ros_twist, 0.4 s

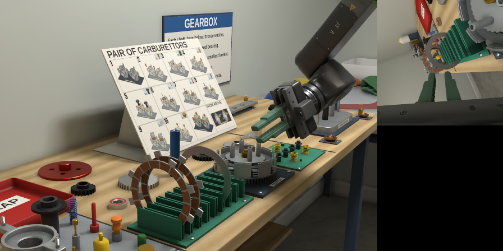R 449 -261 131, 82 45 -35, -41 3 -91, 16. Base. Camera 713 662 394, -13 -96 -26, -99 13 1

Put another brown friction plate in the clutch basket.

twist: {linear: {x: 0.116, y: 0.121, z: 0.040}, angular: {x: -0.22, y: 0.74, z: 0.94}}
gripper: {position: 0.016}
cmd_vel: {linear: {x: 0.000, y: 0.000}, angular: {z: 0.000}}
